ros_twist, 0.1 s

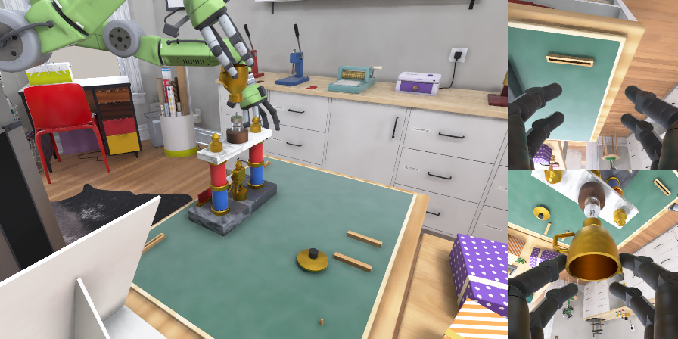R 604 -110 348, 53 -1 -85, 0 100 0, 51, tips 18 -33 147, 18 34 147, -18 26 146, -18 -26 146. L 669 151 113, 38 -20 -90, 48 88 0, 68, tips 18 42 146, 18 -42 146, -18 -42 147, -18 42 146. Base. Camera 621 -734 424, 1 90 -45, 100 -2 -1

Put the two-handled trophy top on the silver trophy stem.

right_twist: {linear: {x: 0.007, y: 0.000, z: -0.012}, angular: {x: 0.00, y: 0.00, z: 0.00}}
right_gripper: {position: 0.036}
right_thumb: {thumb_x: 0.000, thumb_y: 0.010, thumb_z: -0.010}
right_index: {index_x: 0.000, index_y: -0.030, index_z: -0.010}
right_middle: {middle_x: 0.000, middle_y: -0.021, middle_z: -0.008}
right_ring: {ring_x: 0.000, ring_y: 0.021, ring_z: -0.008}
left_twist: {linear: {x: 0.000, y: 0.000, z: 0.000}, angular: {x: 0.00, y: 0.00, z: 0.00}}
left_gripper: {position: 0.068}
left_thumb: {thumb_x: 0.000, thumb_y: 0.000, thumb_z: 0.000}
left_index: {index_x: 0.000, index_y: 0.000, index_z: 0.000}
left_middle: {middle_x: 0.000, middle_y: 0.000, middle_z: 0.000}
left_ring: {ring_x: 0.000, ring_y: 0.000, ring_z: 0.000}
cmd_vel: {linear: {x: 0.000, y: 0.000}, angular: {z: 0.00}}
